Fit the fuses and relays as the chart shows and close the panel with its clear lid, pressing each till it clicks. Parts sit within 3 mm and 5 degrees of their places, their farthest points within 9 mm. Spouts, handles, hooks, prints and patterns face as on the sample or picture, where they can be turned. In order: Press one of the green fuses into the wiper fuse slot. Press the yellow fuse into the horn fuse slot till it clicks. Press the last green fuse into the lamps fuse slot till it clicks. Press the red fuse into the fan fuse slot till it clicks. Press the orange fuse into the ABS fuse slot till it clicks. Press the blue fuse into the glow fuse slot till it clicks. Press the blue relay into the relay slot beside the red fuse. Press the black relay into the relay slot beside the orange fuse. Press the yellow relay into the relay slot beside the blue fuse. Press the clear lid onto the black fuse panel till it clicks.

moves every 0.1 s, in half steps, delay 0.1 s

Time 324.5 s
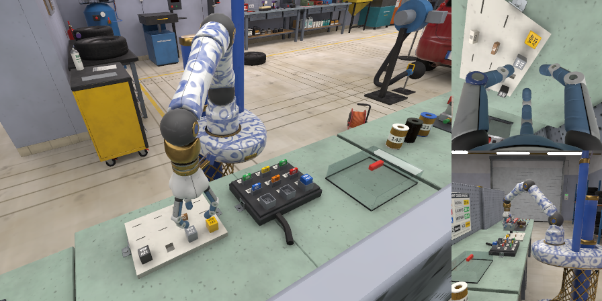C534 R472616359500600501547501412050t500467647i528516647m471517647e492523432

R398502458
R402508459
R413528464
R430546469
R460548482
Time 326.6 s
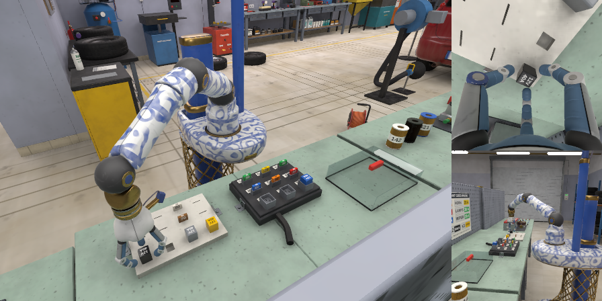C534 R442635346500600500547500412049t500468647i528516647m472516647e474546417

Rt500506500i496498500m503498501
Rt500507499i496498499m504498500
Rt500507499i495498499m504498500
Ri496497499m505498499
Ri496498499m505498499
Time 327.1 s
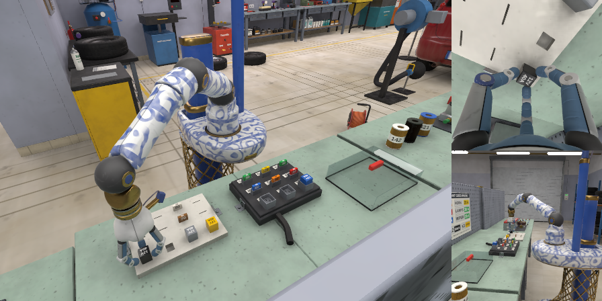C534 R442635346500600500547500412034t500478647i522513647m476513648e474546417

Ri497498500m505498499
Ri496498500m504497499
Rm505497499
Rt500501499i495498499
Ri494498498m506498498
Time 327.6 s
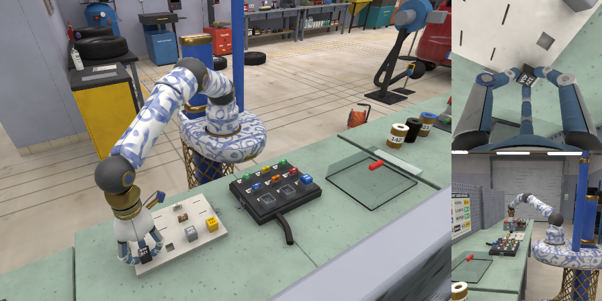C534 R442635346500600500547500412029t500479647i520511648m479511648e474546417

R499498502i496499498m505499498
R499482502t500502499i496500499
R502460501m504500499
R511434505t500503499
R526420511m504499499
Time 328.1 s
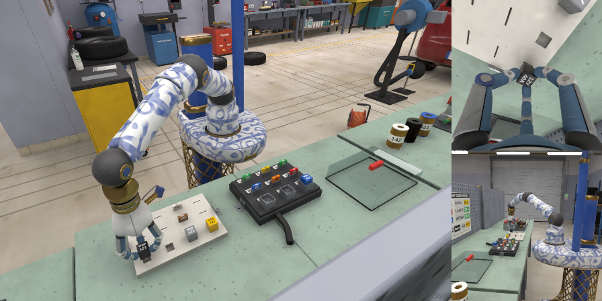C534 R443629347500600500547500412029t500479646i520511648m479512647e474544418

R551432527
R575452537
R592476545
R595494546
R597500547
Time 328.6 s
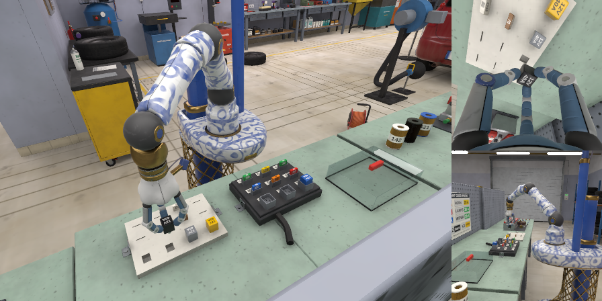C534 R461615356500600499547499412029t500480646i520512648m479512648e484528428

R595500546
R596498544e549468539
R598498545
R599500548
R597500547503500499500
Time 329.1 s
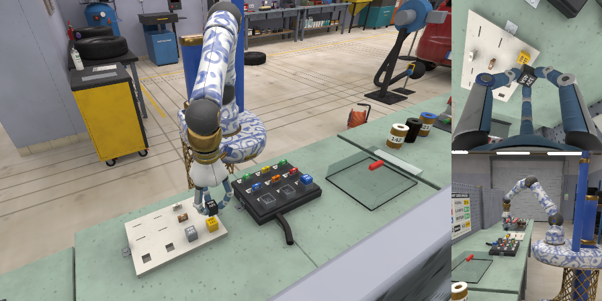C534 R488615369500600499547499412029t500480646i520512648m479512648e497517440

R594500545
R595500546
R595498546
R597500547
R596500544502500501500
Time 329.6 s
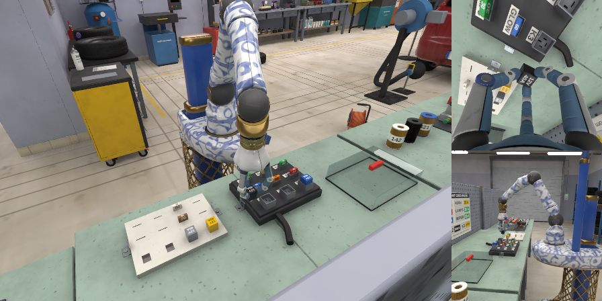C534 R515615382500600500547500412029t500480646i520512648m479512648e506511450

R596500544
R593502543
R583506541
R560512528503500499500
R534516517
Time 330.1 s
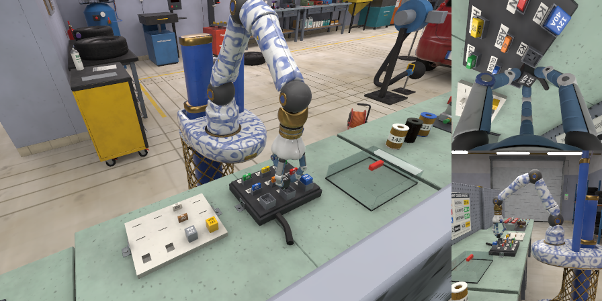C534 R540617394499600501547501412029t500480646i520512648m479512648e513510457

R515510506
hold
R500500500
hold
hold
R499504502496498498500
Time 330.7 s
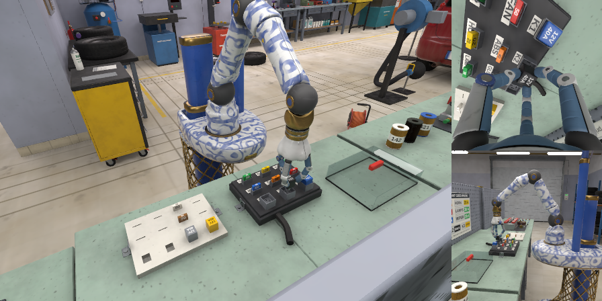C534 R543619395499600501547502412029t500480646i520512648m479512648e515511456

R499508502493496497500
R499514502495498498500
R497520501
R500520500
R500518500
